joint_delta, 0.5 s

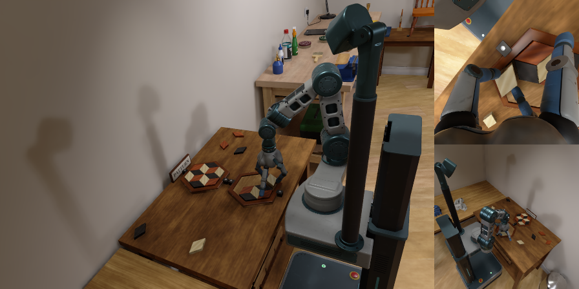R joints 93 -111 2 137 1 41 17, 302 -90 50, 1 -1 -100, 100 -1 1, 39, tips 0 -30 158, 116 0 145, 0 29 158, -113 0 147. Torso joints 550. Base. Camera -120 911 968, 47 -70 -54, -87 -47 -16

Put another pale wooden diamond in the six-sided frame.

R500500501501496497503485t500502499i501500499m500496499r500500500 B500500500
